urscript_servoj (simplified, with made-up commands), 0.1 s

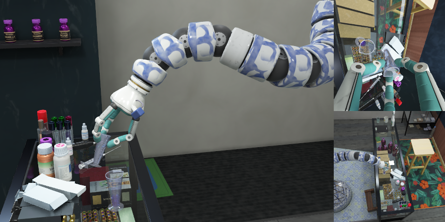R joints 33 6 -30 24 -46 -27 3, 838 -333 190, 57 -12 -81, 59 -63 51, 25, tips 0 -19 146, 19 11 146, -18 10 146. Torso joints 840. Camera 1123 479 572, -47 -81 -34, -87 50 0
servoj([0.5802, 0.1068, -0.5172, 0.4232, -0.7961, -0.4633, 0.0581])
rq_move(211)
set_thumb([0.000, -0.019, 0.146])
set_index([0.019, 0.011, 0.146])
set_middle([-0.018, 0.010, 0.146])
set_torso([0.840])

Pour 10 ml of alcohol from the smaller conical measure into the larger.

servoj([0.5943, 0.0897, -0.5044, 0.4094, -0.6540, -0.4250, 0.0448])
rq_move(237)
set_thumb([0.000, -0.008, 0.140])
set_index([0.003, 0.002, 0.139])
set_middle([-0.003, 0.004, 0.139])
